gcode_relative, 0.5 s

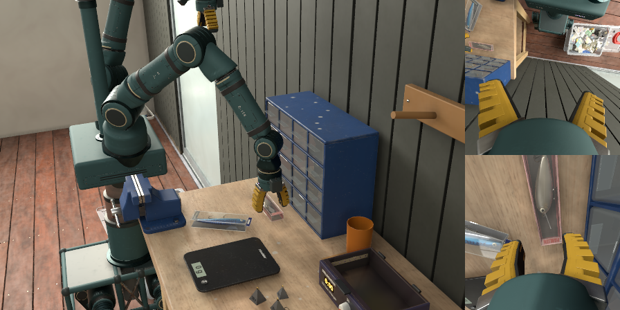R 413 -544 51, 2 0 -100, 100 0 2, 57. L 386 -72 490, 0 0 -100, 0 100 0, 87. Camera -93 -1749 823, 28 86 -42, 94 -33 -4

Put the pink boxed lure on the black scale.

T1 G91 G1 X4.5 Y47.9 Z-2.0 A0.0 B-1.5 C0.0 S55.4
